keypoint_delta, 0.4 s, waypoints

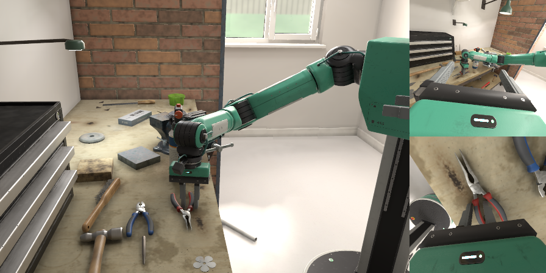R -34 540 860, 0 100 -9, -99 1 11, 26. L 389 183 667, -78 7 62, 62 3 78, 110. Camera 557, 1 36 93, 100 -2 0

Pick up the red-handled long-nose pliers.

R501503500 L501500500499500500499499500
